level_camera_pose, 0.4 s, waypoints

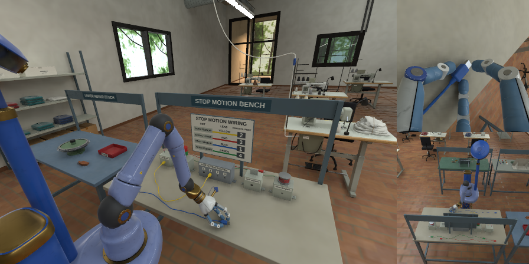R 87 724 639, 68 71 -21, 7 -35 -94, 30, tips 0 -21 145, 21 12 147, -20 13 146. Base. Camera 1604, -2 37 93, 100 5 0
R522681410568571479507465406030t500500500i500500500m500500500 B500500500

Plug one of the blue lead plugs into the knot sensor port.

R522682409567571479508465407018t500505501i493496500m504496500
